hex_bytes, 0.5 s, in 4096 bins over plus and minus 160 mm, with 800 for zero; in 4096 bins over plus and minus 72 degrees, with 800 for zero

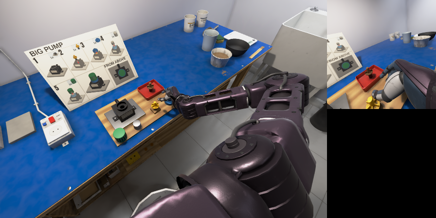R -9 481 442, -74 60 31, 38 0 92, 22, tips 12 16 104, 13 63 105, 5 37 62, -9 34 55, -18 33 48. Base. Camera 581, 0 80 60, 100 0 0

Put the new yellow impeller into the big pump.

7806F97628067FA7F5BB98008008008008008008008008008008008007FD80080C800800800
